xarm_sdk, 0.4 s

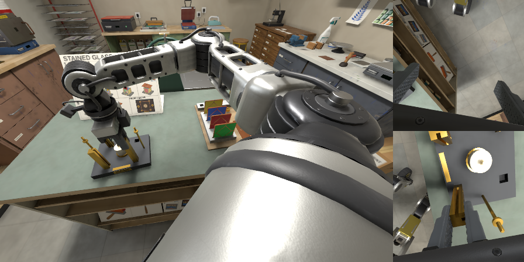R 428 -133 129, 0 0 -100, 80 -60 0, 18. L 237 149 300, 0 0 -100, 0 100 0, 110. Base. Head -53 47. Camera 88 -64 461, 41 -55 -73, -80 -60 0
right.set_servo_cartesian([428.4, -133.1, 128.8, 179.8, 0.1, 52.9])
right.set_gripper_position(136)
left.set_servo_cartesian([237.2, 148.5, 299.9, -179.9, 0.1, -179.8])
left.set_gripper_position(850)
base.move(0.0, 0.0, 0.0)
head.move(-53.0, 46.7)

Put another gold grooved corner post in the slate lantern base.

right.set_servo_cartesian([428.2, -133.4, 118.3, 179.8, 0.0, 52.9])
right.set_gripper_position(0)
left.set_servo_cartesian([237.1, 148.5, 299.9, -179.9, 0.1, -179.9])
head.move(-52.8, 46.7)
